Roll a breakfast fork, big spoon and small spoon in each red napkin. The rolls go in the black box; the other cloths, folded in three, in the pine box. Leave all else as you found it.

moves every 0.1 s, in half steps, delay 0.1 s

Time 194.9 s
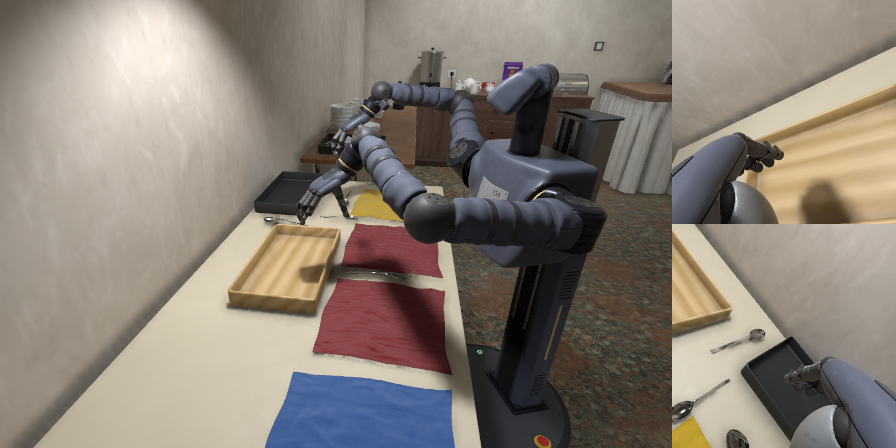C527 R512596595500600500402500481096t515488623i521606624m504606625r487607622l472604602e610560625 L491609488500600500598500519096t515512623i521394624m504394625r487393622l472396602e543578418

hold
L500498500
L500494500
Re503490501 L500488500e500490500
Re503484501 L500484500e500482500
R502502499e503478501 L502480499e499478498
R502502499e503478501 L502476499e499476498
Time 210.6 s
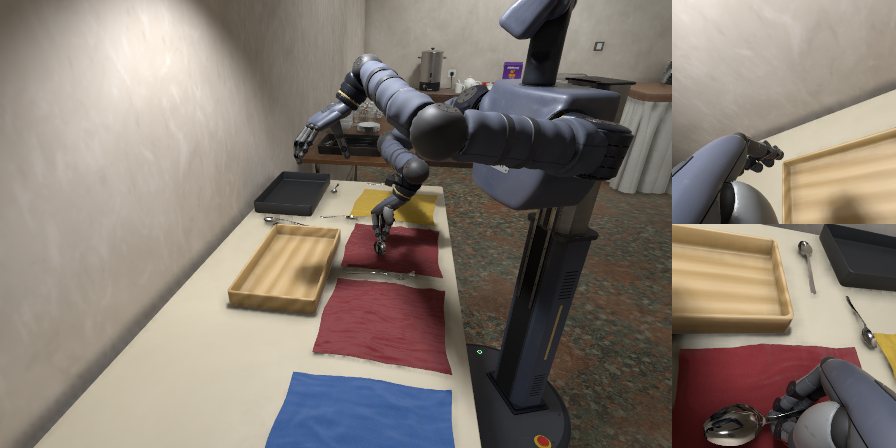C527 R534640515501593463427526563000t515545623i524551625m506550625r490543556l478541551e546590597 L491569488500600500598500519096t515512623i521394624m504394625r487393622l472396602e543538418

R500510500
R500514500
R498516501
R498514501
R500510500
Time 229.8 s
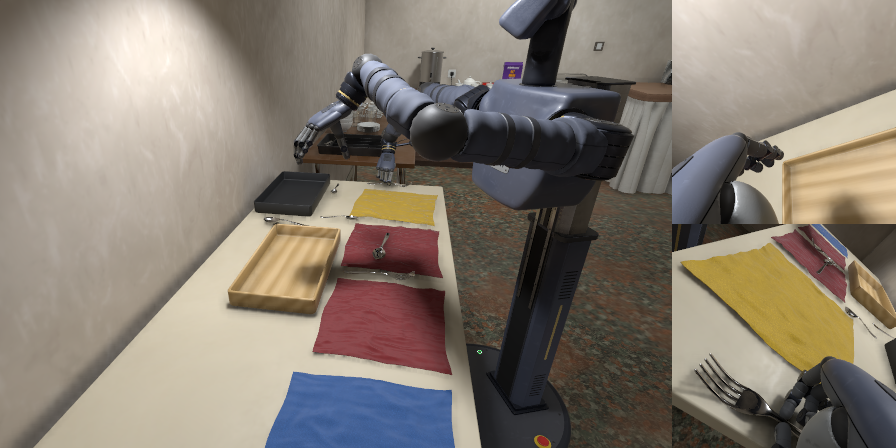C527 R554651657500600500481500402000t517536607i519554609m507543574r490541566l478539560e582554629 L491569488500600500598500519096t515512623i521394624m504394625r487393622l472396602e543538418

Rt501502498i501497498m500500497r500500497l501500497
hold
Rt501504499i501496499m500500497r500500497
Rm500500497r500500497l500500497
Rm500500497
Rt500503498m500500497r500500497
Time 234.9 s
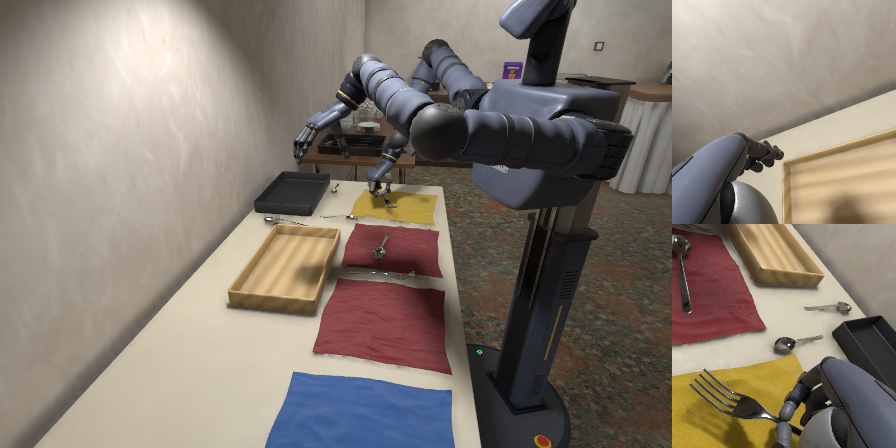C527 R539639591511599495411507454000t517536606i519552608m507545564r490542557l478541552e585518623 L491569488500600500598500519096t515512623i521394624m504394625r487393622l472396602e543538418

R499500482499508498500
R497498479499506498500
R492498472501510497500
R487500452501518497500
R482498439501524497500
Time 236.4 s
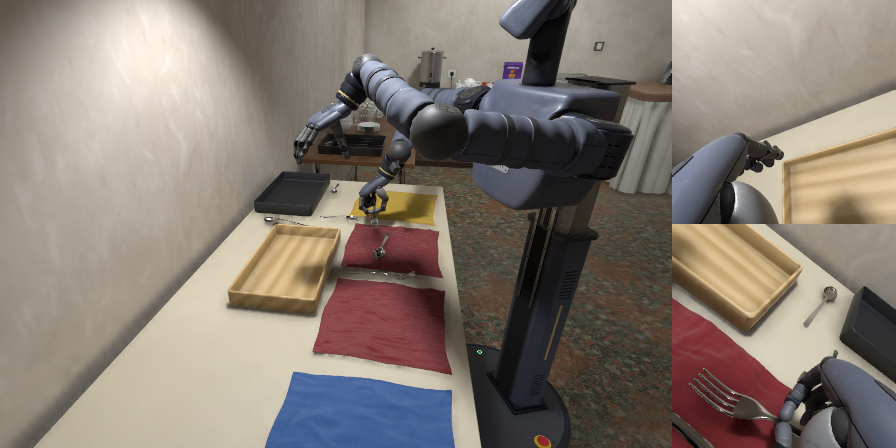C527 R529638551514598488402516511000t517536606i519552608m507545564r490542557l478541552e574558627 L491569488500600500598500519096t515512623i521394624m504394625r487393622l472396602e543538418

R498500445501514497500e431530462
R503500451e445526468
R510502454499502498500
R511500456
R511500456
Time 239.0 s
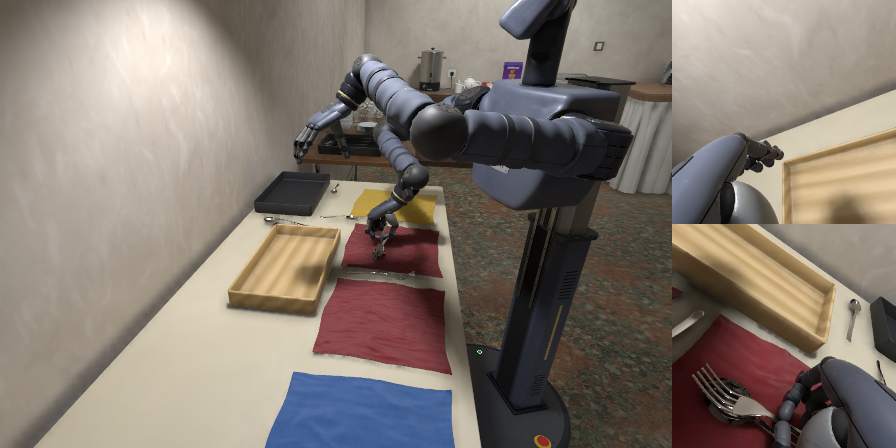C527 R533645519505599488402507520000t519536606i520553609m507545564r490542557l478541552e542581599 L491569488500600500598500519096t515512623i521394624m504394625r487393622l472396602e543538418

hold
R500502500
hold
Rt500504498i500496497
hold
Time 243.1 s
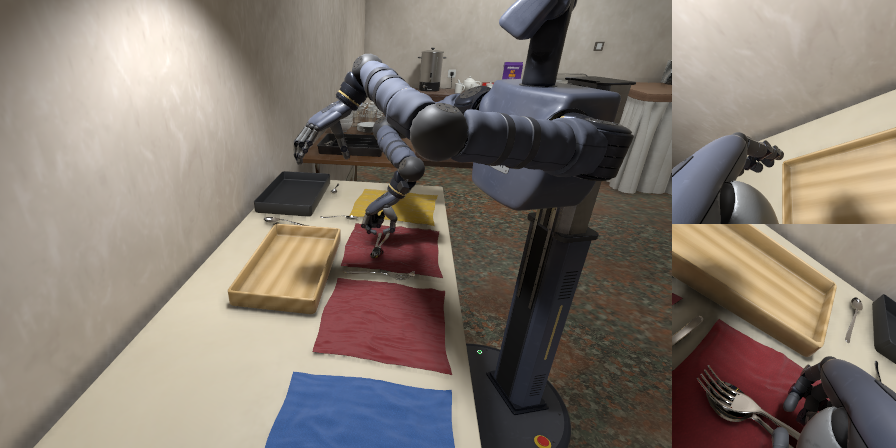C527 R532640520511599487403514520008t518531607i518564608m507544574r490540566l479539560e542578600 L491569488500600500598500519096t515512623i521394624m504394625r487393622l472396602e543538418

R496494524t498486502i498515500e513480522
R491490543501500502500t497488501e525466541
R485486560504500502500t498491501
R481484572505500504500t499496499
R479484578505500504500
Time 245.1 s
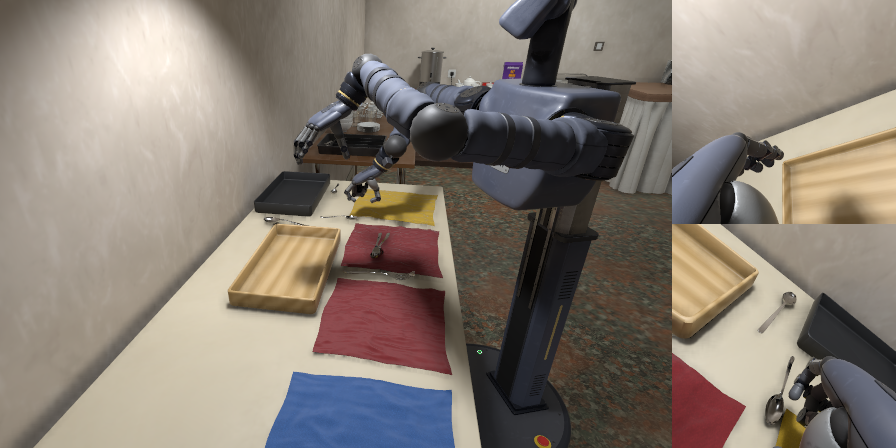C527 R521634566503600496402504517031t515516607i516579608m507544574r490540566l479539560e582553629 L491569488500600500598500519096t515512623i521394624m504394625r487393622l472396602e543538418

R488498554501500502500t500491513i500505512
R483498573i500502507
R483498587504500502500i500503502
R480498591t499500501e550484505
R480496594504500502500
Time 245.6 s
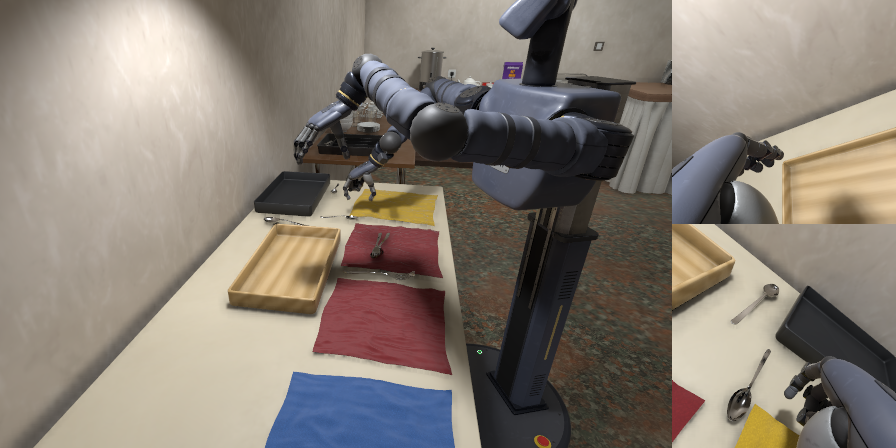C527 R518634581502600497402502517044t515506621i515586622m507544574r490540566l479539560e592548631 L491569488500600500598500519096t515512623i521394624m504394625r487393622l472396602e543538418

R479496592t500499500
R480498591
R482498583503500501500
R486498562
R491498540501500502500
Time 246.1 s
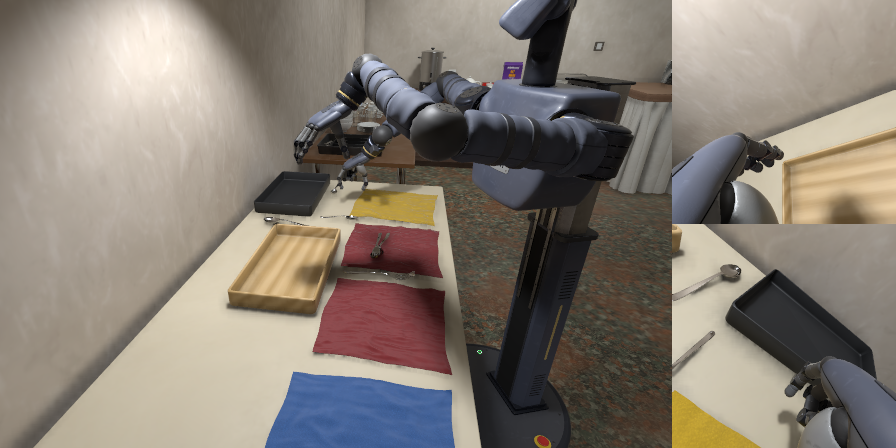C527 R512633605501600499401501517045t515506621i515589622m507544574r490540566l479539560e600544631 L491569488500600500598500519096t515512623i521394624m504394625r487393622l472396602e543538418

R495498519501500502500
Rt499500500
hold
hold
hold
R499500510t501498502i500503503
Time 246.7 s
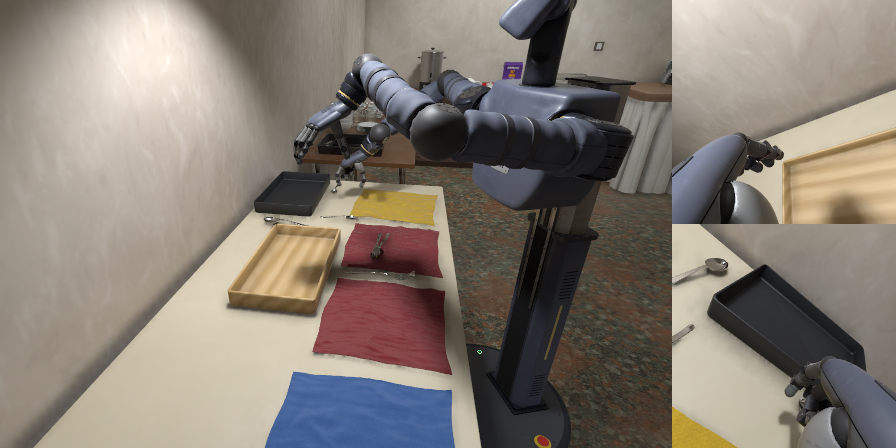C527 R511633611500600500401500517045t514506621i515589622m507544574r490540566l479539560e600543631 L491569488500600500598500519096t515512623i521394624m504394625r487393622l472396602e543538418

R497500523t501490503i500506503
R493500542i500507503
R490502557i500506501
R487502571
R488502577
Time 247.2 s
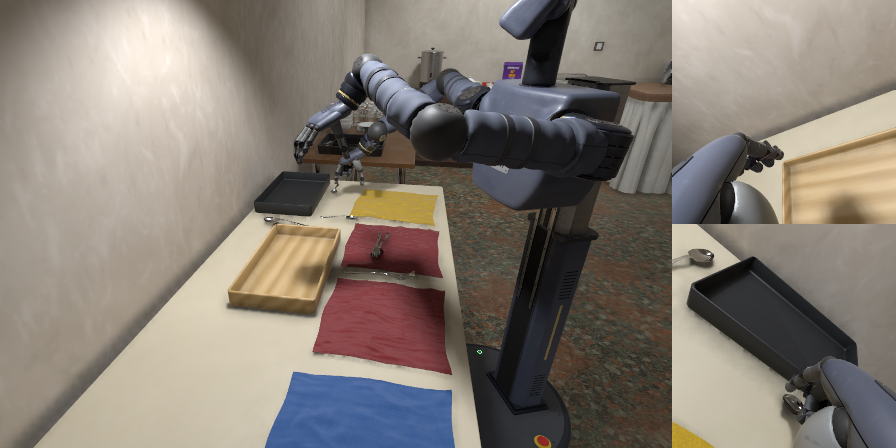C527 R509633621500600500401500517060t515496624i515598626m507544574r490540566l479539560e600542631 L491569488500600500598500519096t515512623i521394624m504394625r487393622l472396602e543538418

R487502575e496502500
R489502567
R491500547
R494500529
R497500514
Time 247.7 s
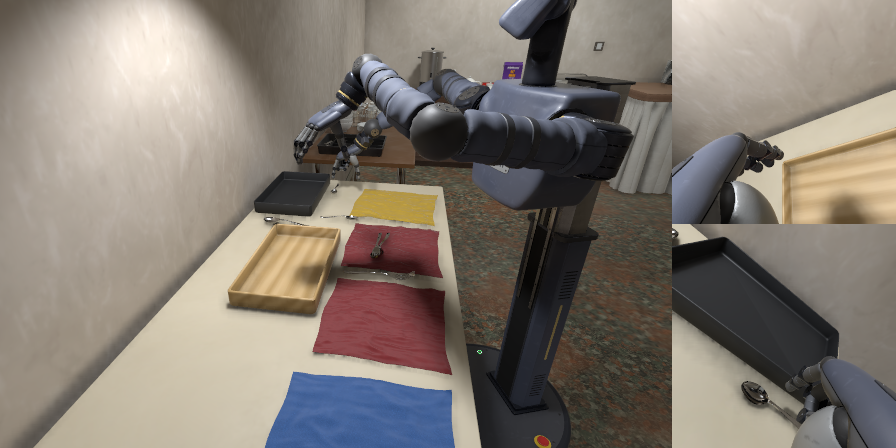C527 R507634637500600500401500517060t515496624i515598625m507544574r490540566l479539560e598543631 L491569488500600500598500519096t515512623i521394624m504394625r487393622l472396602e543538418

hold
hold
hold
R498504501t500506500i500492500
R496510500i500490497
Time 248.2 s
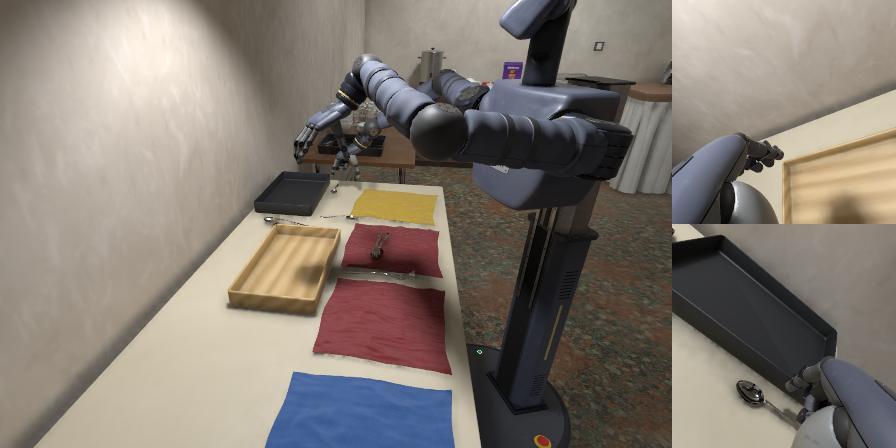C527 R506634639500600500401500517060t515496624i515598626m507544574r490540566l479539560e597543631 L491569488500600500598500519096t515512623i521394624m504394625r487393622l472396602e543538418

R491518501t500506500i500495499
R488520503t500504498i500498497
R487522501t500505499i500498500
R489522502t500507501i500492499m500500498r500501498l500500498
R493524500t500500499i500500499m499500500r500501500l500500499
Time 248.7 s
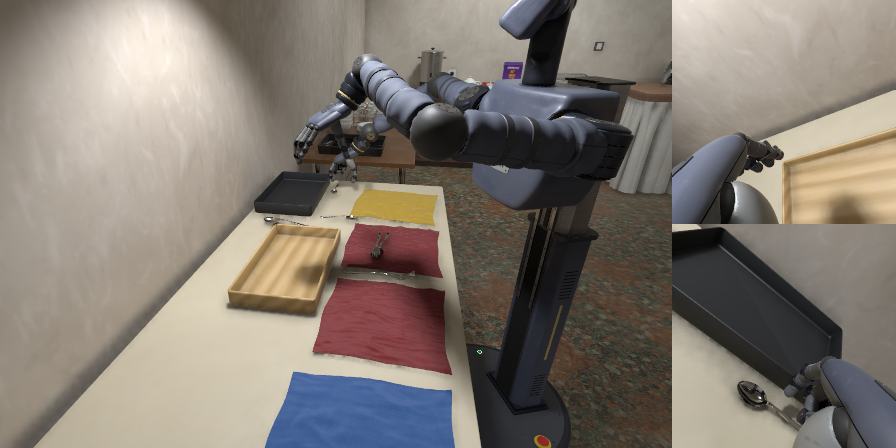C527 R504639639500600500401500517045t516505623i515588623m507544574r490540566l479539560e594545631 L491569488500600500598500519096t515512623i521394624m504394625r487393622l472396602e543538418

R498522501t500501500i500499500
R500522500t500497499i500504499r500500501l500500501
R500522500t499499499m500500501
R502522499
R504518500
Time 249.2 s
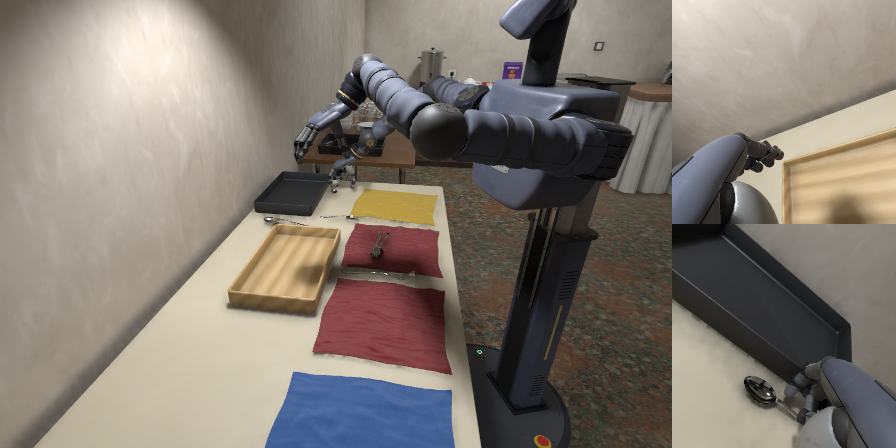C527 R503645639500600500401500517045t515506623i515588622m506544574r490541566l479539559e590548631 L491569488500600500598500519096t515512623i521394624m504394625r487393622l472396602e543538418

R508510498t499500499
R514504496t498500499
R519500496
R519500496
R520500498
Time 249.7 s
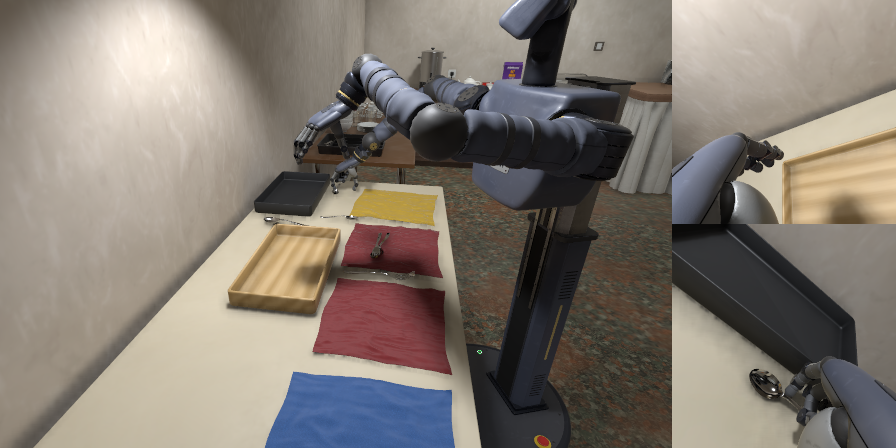C527 R506647639500600500401500517045t513506621i515589622m506544574r490541566l479539559e590548631 L491569488500600500598500519096t515512623i521394624m504394625r487393622l472396602e543538418

R520500498
R515500498
R510500497
hold
R502498499
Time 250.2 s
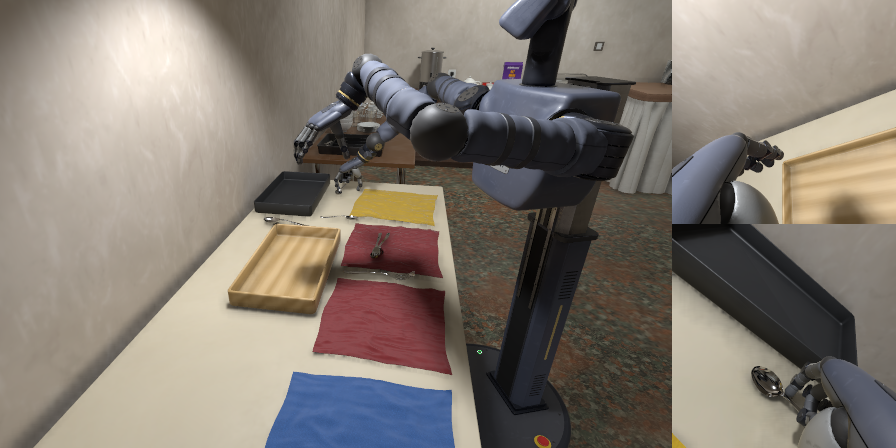C527 R510647638500600500401500517045t513506621i515589622m506544574r490541566l479539559e593546631 L491569488500600500598500519096t515512623i521394624m504394625r487393622l472396602e543538418

hold
hold
R495500503500502500500t502501498i500496495
R491500505500504500500t503508491i501488485
R487500506500504500500t503512486i501488487
R486500504500504500500t501511488i501490492
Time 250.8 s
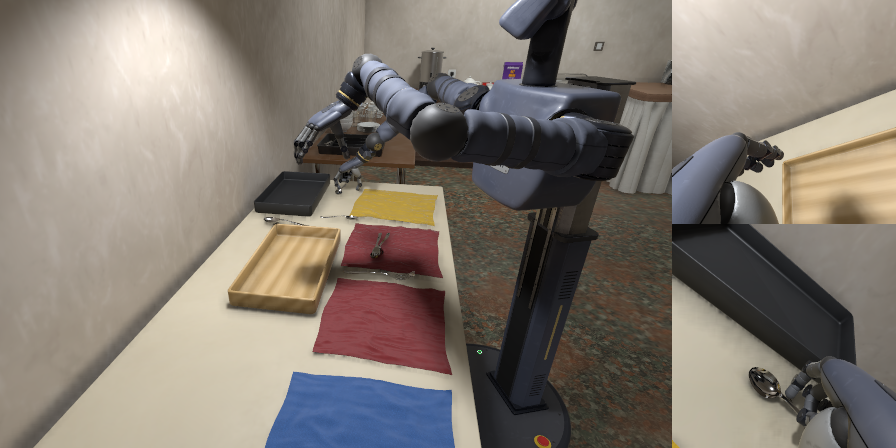C527 R509647639500600500402500518039t515509619i515582616m506544574r490541566l479539559e592546631 L491569488500600500598500519096t515512623i521394624m504394625r487393622l472396602e543538418

R488500503500506500500t501509493i501491498
R489500502500506500500t501508498i501488500
R489502502500504500500t502510499i501494499
R488506503500504500500t501508500i501495500
R489508502500506500500t500503500i500499499
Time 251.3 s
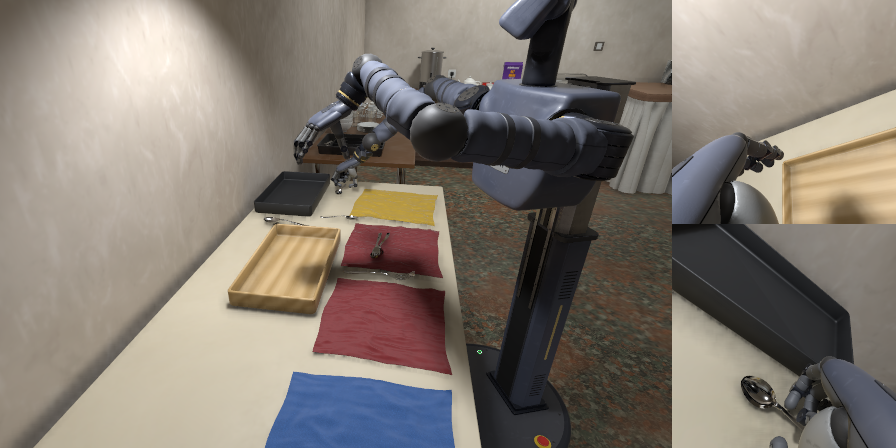C527 R506648639500600500403500523015t517525607i517566608m506544574r490541566l479539559e590548631 L491569488500600500598500519096t515512623i521394624m504394625r487393622l472396602e543538418

R491508501t499495499i501495499m500500499r500500499l500500499
R491508501501504502500t500497500i500499500m500499500r500499500l501500500
R494506501501504502500t500502500
R496504500500504500500m500500501r500500501l500500501
R496504500t500502500
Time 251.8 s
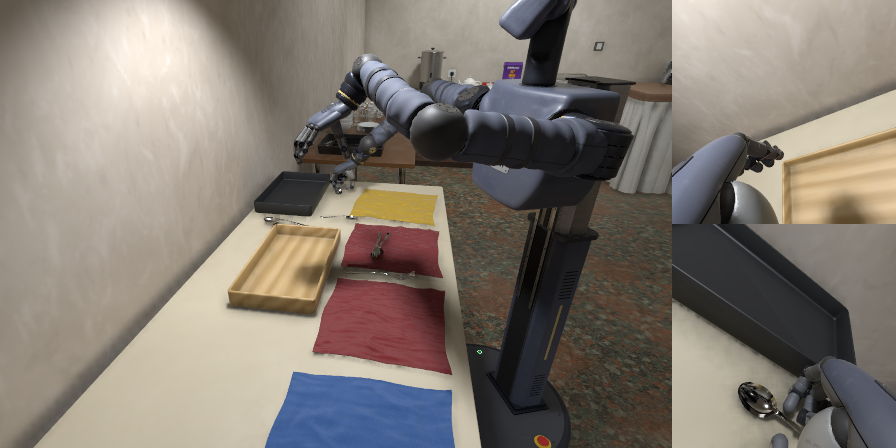C527 R503650640500600500404500527012t517526607i518563608m506543574r490540566l479539559e588550630 L491569488500600500598500519096t515512623i521394624m504394625r487393622l472396602e543538418

R497504499t500501499i500497499m500501499r500501499l500500499
Rt500501500i499500500m500501500r500500499l501500500
R500502500t500502499i500498499m500500499l500500499
R500500500t500501500i500501500m500500501r500500501l500500501
hold
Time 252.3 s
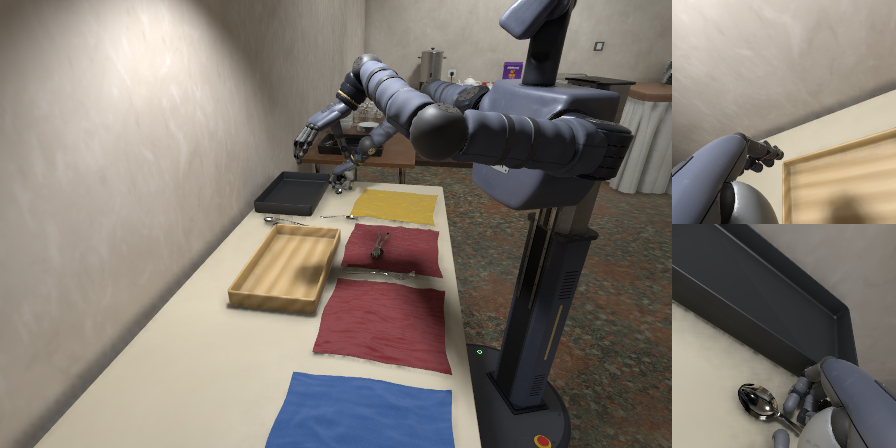C527 R503651640500600500404500528008t517530606i518563608m506544574r490540565l479539559e587551630 L491569488500600500598500519096t515512623i521394624m504394625r487393622l472396602e543538418

hold
Rt500504500i500496500
Rt500505500
Ri500495500
Ri500495500
Ri500495500
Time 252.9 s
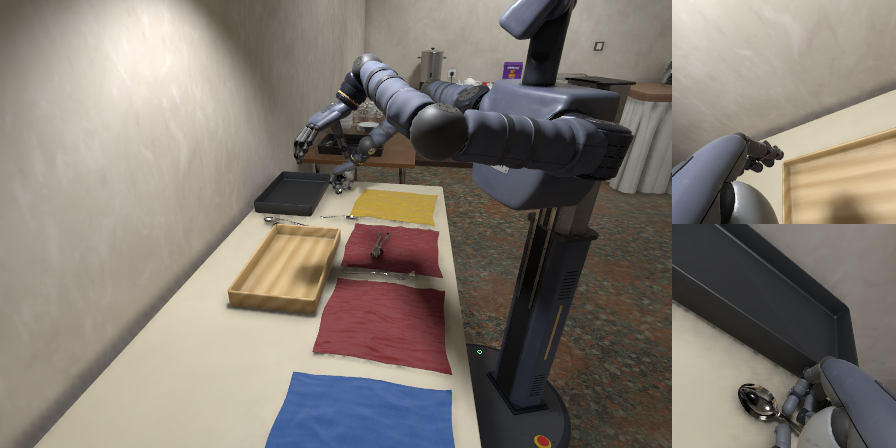C527 R503651640500600500404500528001t517535606i518559608m506544574r490540566l479539560e587551630 L491569488500600500598500519096t515512623i521394624m504394625r487393622l472396602e543538418

Rt500501500i500495500
Rt500502500i500495500
Rt500503500i500495500
Rt500503500
Rt500500499i500499499r500500499l500500499
Rt501502498i501497497m500500497r500500497l500500498
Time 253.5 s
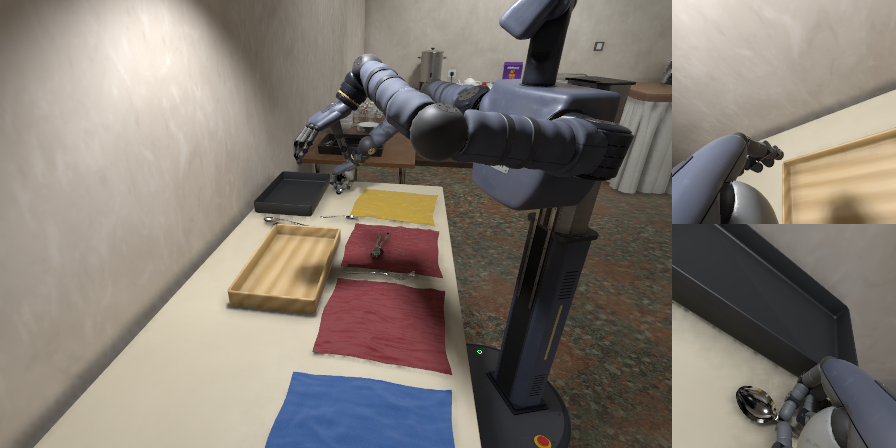C527 R503651640500600500404500528000t517537607i519553609m506544574r490540566l479539560e587551630 L491569488500600500598500519096t515512623i521394624m504394625r487393622l472396602e543538418

Ri501496497l501500497
Rt501504498i501496498m500500497r500500497
Rm500500497r500500497l501501497
Rm500500497r500500497
Rm500500497r500500497l500500498
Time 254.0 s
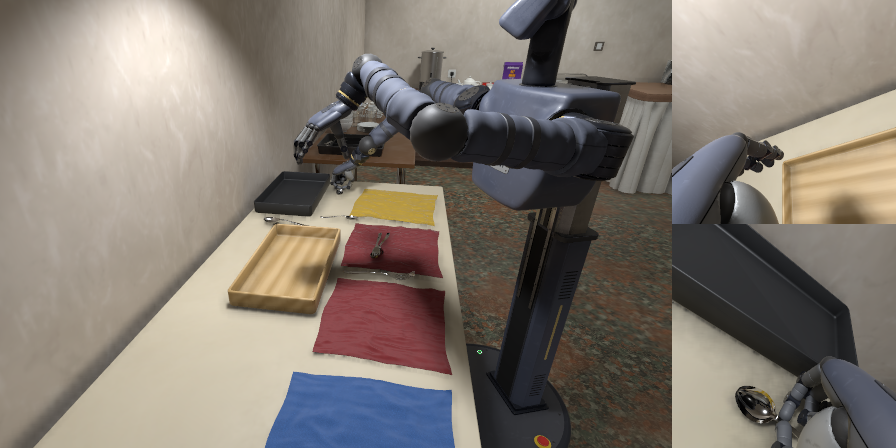C527 R503651640500600500404500528000t518537606i519552607m506544571r490540563l479539557e587551630 L491569488500600500598500519096t515512623i521394624m504394625r487393622l472396602e543538418

Rt500503499m500500497r500500497l500500498
hold
R500498500m500500497r500501498l500501498
R500494500
R500488500
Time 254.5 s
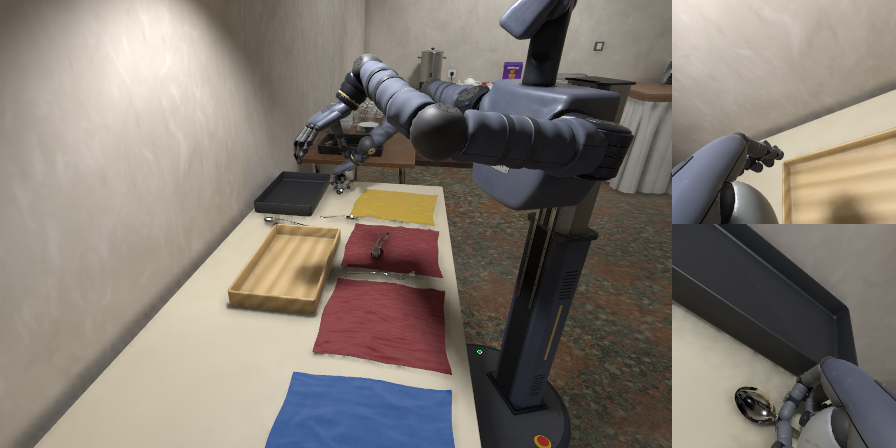C527 R503650640500600500404500528000t517537606i520552607m506544566r491541558l479540553e587551630 L491569488500600500598500519096t515512623i521394624m504394625r487393622l472396602e543538418

R502484499m500501499r499501499
R502484499
R502484499
R500484500
R500484500
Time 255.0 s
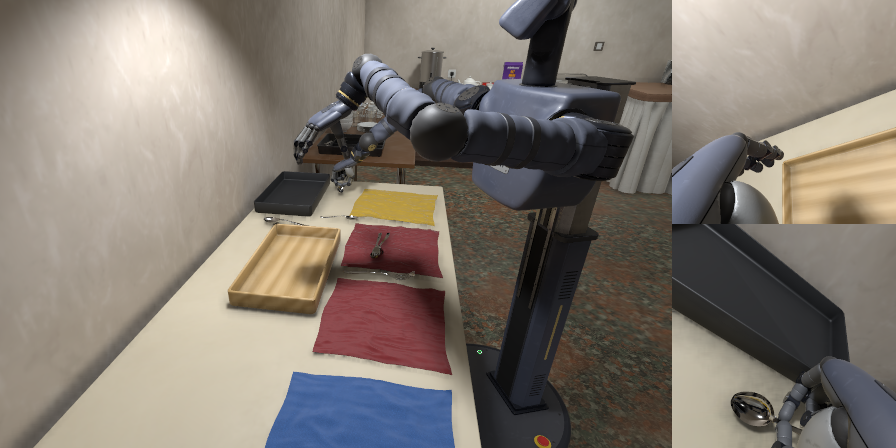C527 R503647640500600500404500528000t517537606i520551607m506545564r490542558l478541553e589549630 L491569488500600500598500519096t515512623i521394624m504394625r487393622l472396602e543538418

R502484499
R502486499
hold
R500496500
hold
